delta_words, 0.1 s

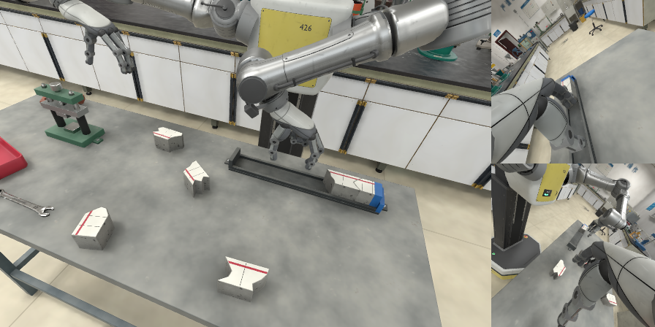R -350 278 714, 0 100 -1, 96 0 -28, 104, tips 9 -10 133, 25 112 135, 7 113 135, -11 113 131. L 142 404 494, 1 100 1, -99 0 16, 70, tips 12 -8 134, 26 -94 136, 7 -94 135, -11 -43 71. Base. Camera 520, 5 65 76, 100 -7 0

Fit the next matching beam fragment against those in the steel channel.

R right 11 down 6 near 2 ccw 16t500500500i500500500 L left 31 cw 16 close 1t500500500i500500500m500500500r500499500
